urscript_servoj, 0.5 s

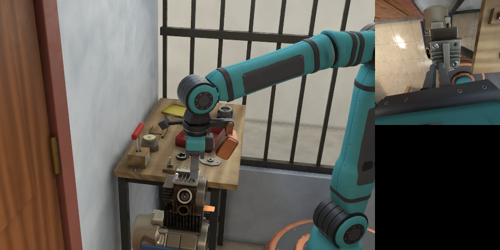R joints -20 -5 109 0 76 -159, 564 180 126, 0 0 -100, -2 -100 0, 9. Base. Camera 590 1138 712, 0 -91 -42, -100 -1 3
servoj([-0.3454, -0.0953, 1.9033, -0.0055, 1.3292, -2.7766])
rq_move(234)
set_base([0.000, 0.000, 0.0000])

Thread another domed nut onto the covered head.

servoj([-0.3442, -0.0936, 1.9112, -0.0014, 1.3227, -1.6048])
rq_move(255)
set_base([0.000, 0.000, 0.0003])
